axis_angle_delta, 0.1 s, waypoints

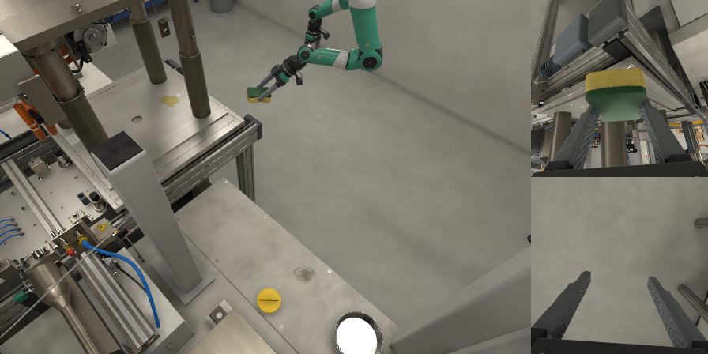R 371 -144 885, 0 0 -100, 0 100 0, 80. L 190 415 1057, 40 64 -66, -84 54 0, 53. Base. Camera -602 1151 1946, 42 -41 -81, -70 -72 0

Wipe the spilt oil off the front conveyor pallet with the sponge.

right position: 0.0 0.1 -0.1
left position: 0.0 0.0 0.0; rotation: -0.65 -0.24 -0.72 0.5; gripper: 5.2
base: 0.9 -0.6 -0.3
